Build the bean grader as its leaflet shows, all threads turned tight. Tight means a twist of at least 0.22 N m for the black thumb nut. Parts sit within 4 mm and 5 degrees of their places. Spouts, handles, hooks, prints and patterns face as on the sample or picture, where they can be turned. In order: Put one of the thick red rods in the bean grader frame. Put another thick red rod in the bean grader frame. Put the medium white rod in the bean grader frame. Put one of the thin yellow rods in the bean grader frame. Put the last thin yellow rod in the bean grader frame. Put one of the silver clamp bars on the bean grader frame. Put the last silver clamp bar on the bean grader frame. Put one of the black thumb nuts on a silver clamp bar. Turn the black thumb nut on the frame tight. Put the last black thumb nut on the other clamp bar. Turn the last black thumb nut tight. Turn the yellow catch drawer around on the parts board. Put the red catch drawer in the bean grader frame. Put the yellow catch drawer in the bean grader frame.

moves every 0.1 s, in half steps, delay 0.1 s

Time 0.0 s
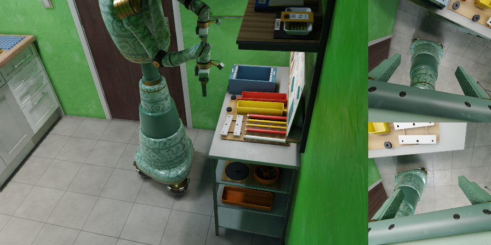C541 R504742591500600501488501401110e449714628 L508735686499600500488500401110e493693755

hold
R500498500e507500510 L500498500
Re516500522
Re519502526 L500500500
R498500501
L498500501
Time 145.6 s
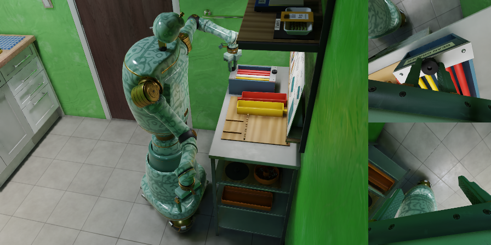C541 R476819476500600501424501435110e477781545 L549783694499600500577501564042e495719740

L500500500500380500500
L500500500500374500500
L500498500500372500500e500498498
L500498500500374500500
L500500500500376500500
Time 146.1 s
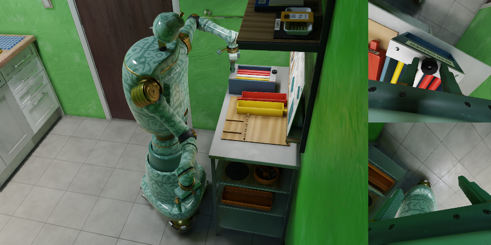C541 R476819476500600501424501435110e477781545 L549783694500600500469500595042e495718740

L500500500500376500500e500498498
L500498500500374500500
L498498500500374500500
L498500500500376500500e498498498
L500500500500374500500
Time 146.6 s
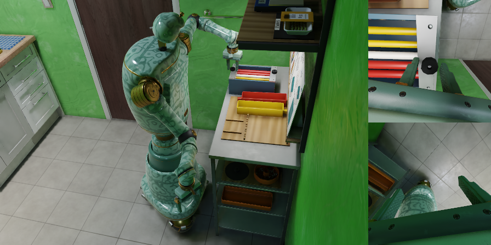C541 R476819476500600501424501435110e477781545 L549783694500600500401500514042e495717740

L500500500498374500500
L500500500498374500500
L498498500500376500500e498500502
Re492502500 L498498500500374500500
L500500500500376500500e500500502
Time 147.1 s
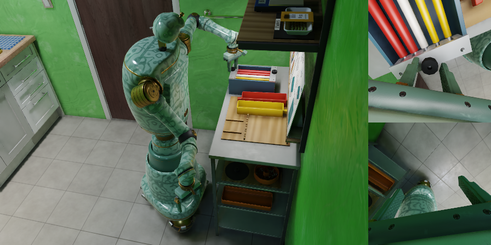C541 R476819476500600501424501435110e477781545 L549783694500600500444500417042e495716740

L500500500500374500500
L500500500500376500500
L500498500498374500500
L498498500498374500500e500502502
L498498500498374500500
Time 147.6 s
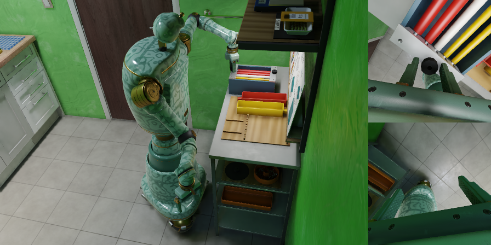C541 R476819476500600501424501435110e477781545 L549783694500600500550500414042e495716740

L500500500500374500500
L500500500500382500500
L500500500500424500500
L498498500500470500500
hold
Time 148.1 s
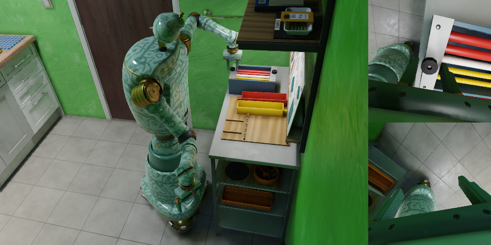C541 R476819476500600501424501435110e477781545 L549783694499600500597501475042e496715740

hold
L500500500500548500482
Re500498500 L500500500500596500500e496508500
L498500500500618500500
L498500500500618500500
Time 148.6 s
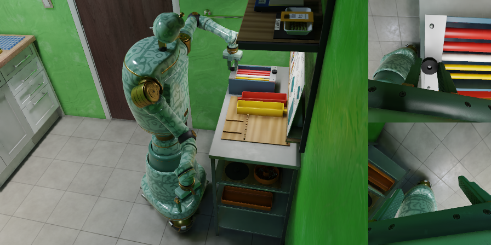C541 R476819476500600501424501435110e477781545 L549783694500600500571500429031e495716740

L498500500500618500500
L498500500500620500490
L498500500500618500500e500506502
L500500500500618500500
L500500500500620500500
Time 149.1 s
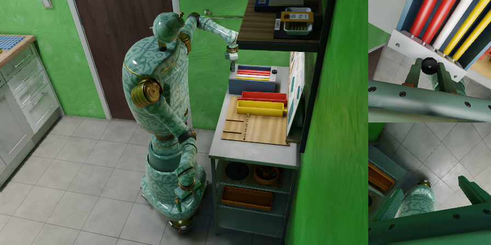C541 R476819476500600501424501435110e477781545 L549783694499600500484500401030e495716740

L498500500500620500500
Re500498500 L498498500502618500500e498508500
L498498500502618498500
L498498500500620498500
L498498500500620498500
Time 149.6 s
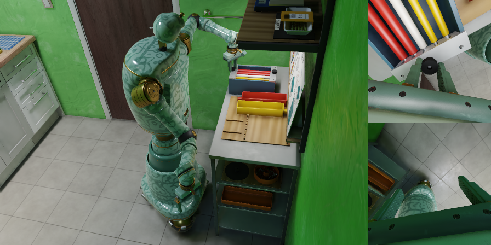C541 R476819476500600501424501435110e477781545 L549783694499600500403499477030e495717740

L500498500502618498500
Re500498500 L500498500500618498500e498506500
L498498500500618498500
L498498500500618498500
L498498500500620498500
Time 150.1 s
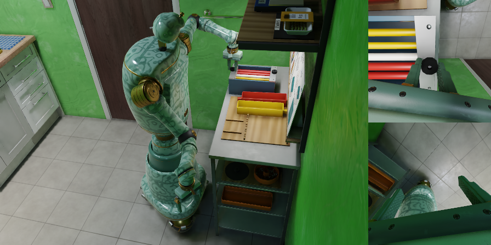C541 R476819476500600501424501435110e477781545 L549783694499600500432499573030e495718740

L498498500500620498500e496506498
L498498500500620498500
L498498500500612498500
L498498500500572498500
L498498500500520500511
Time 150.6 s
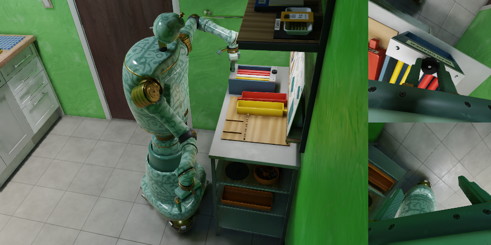C541 R476819476500600501424501435110e477781545 L549783694499600500516500599030e495718740

L498498500500456500500e496504500
Re494500500 L500498502500404498500
L500498500500378498500
L500498500500374500500e500496498
L500500500498374500500
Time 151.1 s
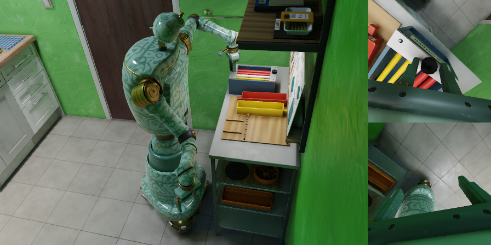C541 R476819476500600501424501435110e476781545 L549783694500600500446500584041e495718740

L500500500498374500500
L498500500500376500500e500498498
L498498500500384500500
L500498500500426500500
L500500500500468500500
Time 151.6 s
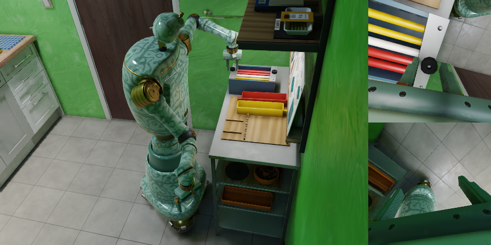C541 R476819476500600501424501435110e477781545 L549783694500600500400500505041e495717740

hold
hold
L500500500500518500483
L500498500500534500500
L498498500500542500500
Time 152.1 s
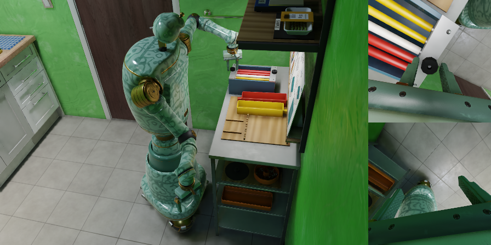C541 R476819476500600501424501435110e477781545 L549783694500600500401500510031e495717740

L498498500500544500500
L498498500500548500500
Re500498500 L498498500500548500500e500508500
L498498500500548500490
L498498500500546500500
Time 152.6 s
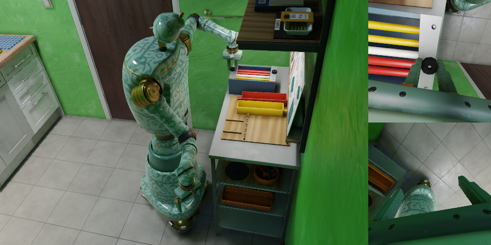C541 R476819476500600501424501435110e477781545 L549783694500600500413500550030e495718740

L498498500500546500500
L498498500500546500500
L498498500500548500500
L498498500502548500500
L498498500502548500500
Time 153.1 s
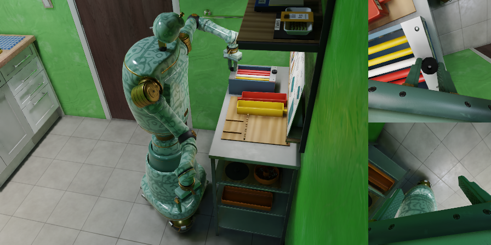C541 R476819476500600501424501435110e477781545 L549783694500600500438500578030e495718740

L498498500502546500500
L498498500500500500500
hold
hold
hold
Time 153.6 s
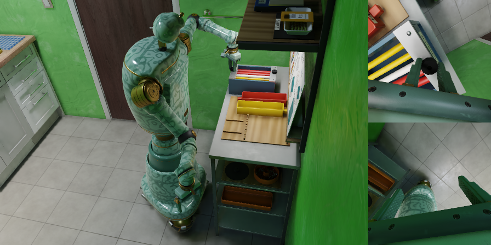C541 R476819476500600501424501435110e477781545 L549783694500600500448500586030e495717740

hold
L500498500500500500500
L500498500500506500500
L500498500500514500500
hold
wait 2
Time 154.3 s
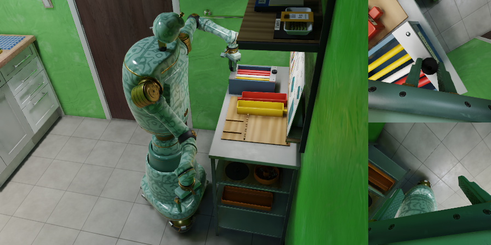C541 R476819476500600501424501435110e477781545 L549783694500600500452500588030e495717740

L500498500500506500516
hold
hold
hold
L498490500
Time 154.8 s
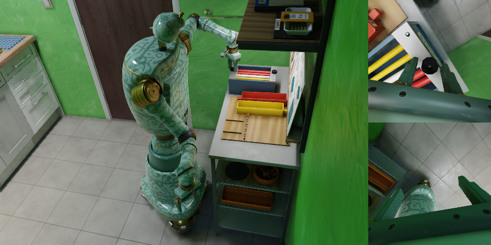C541 R476819476500600501424501435110e477781545 L549783694500600500454500589046e495717740

L498472500
L500460502
L500460500
L502470492500502500500
L507480478500506500500
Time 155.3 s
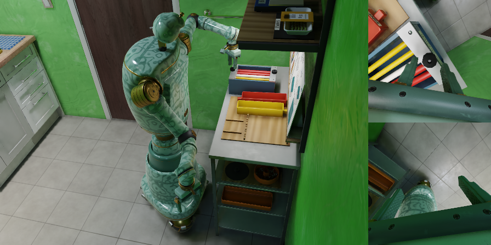C541 R476819476500600501424501435110e477781545 L549775694500600500454500589046e495717740

L518490453500512500500
L530500423500522500500
L534506409500526500500
L532506415500524500500
L523502435500518498505
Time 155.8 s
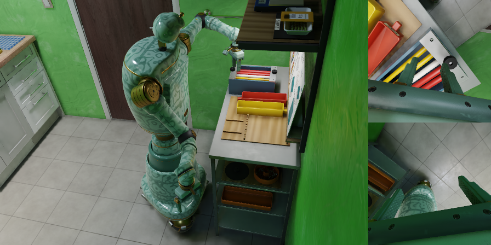C541 R476819476500600501424500435110e477781545 L555775677500600500469500595046e513715733

L514500461500512498500
L512502464498510500505
L518508451498514500500e548490466
L527518425500522500500
L539526402500530498500
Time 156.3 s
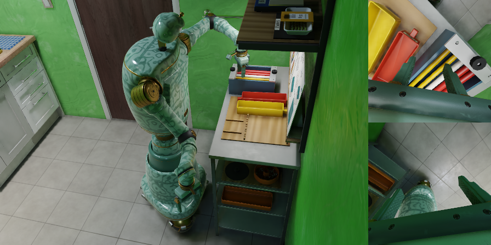C541 R476819476500600501424500435110e477781545 L561777662500600500484500599056e526713724

L543534386500534498505
L546536378500536498500
L543536380500536500505
L541534384498534500500
L534528405498528498515
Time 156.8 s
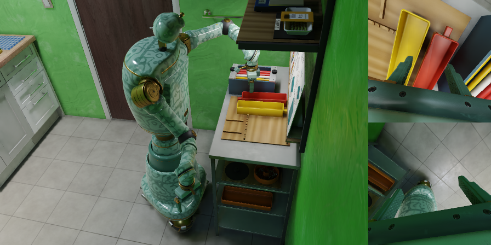C541 R476819476500600501424500435110e477781545 L573786632499600501515500599066e547717698

L525520431498520498500
L514512461498512498500
L507504484
hold
hold
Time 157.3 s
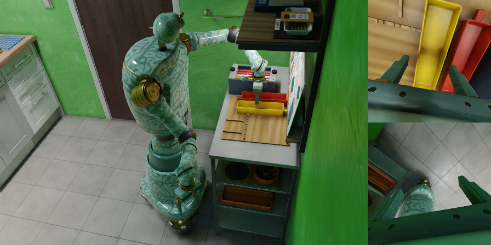C541 R476819476500600501424501435110e477781545 L576789622500600500525500597081e550720688

L500500500500500500500
hold
hold
L502510504
L504526504
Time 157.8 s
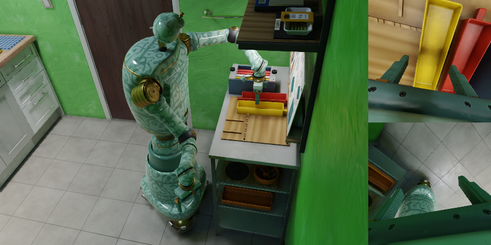C541 R476819476500600501424501435110e477781545 L577790622500600500525500597081e550720688

L508546504500498500500
L510556504
L506554504500498500500
L502546502
L500536500
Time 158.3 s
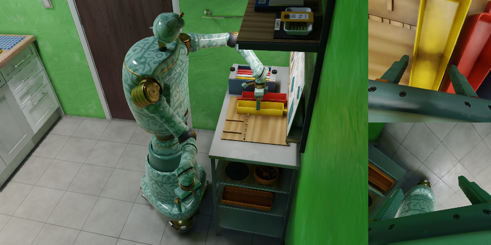C541 R476819476500600501424501435110e477781545 L578803623500600500524500597081e550728686

L500528500
L500516500
hold
hold
L498498502500500500485
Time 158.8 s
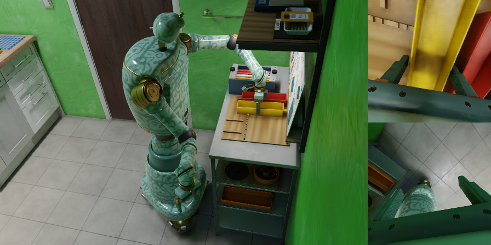C541 R476819476500600501424501435110e477781545 L578807623500600500524500597081e550730686

hold
L500500500
hold
hold
L500500500500500500493
L500500500500500500504
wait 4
L500480500
L498458500e504470504
